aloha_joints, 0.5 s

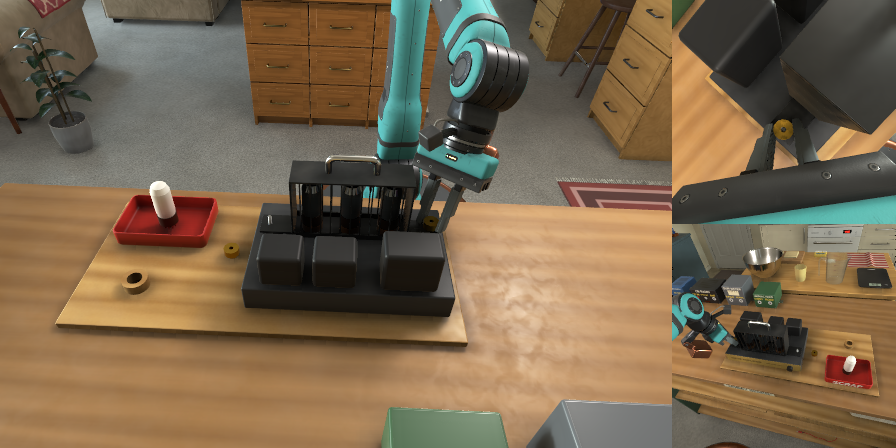R joints -16 -14 117 -17 60 -132, 570 85 79, 35 -17 -92, -44 -90 0, 24. Base. Camera 1117 36 547, -72 -14 -68, -21 98 2
[-0.278, -0.238, 2.042, -0.301, 1.054, -2.297, 0.21, 0.000, 0.000, 0.000]

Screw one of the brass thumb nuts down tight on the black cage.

[-0.326, -0.085, 1.901, -0.379, 1.457, -1.203, 0.00, 0.000, 0.000, 0.000]
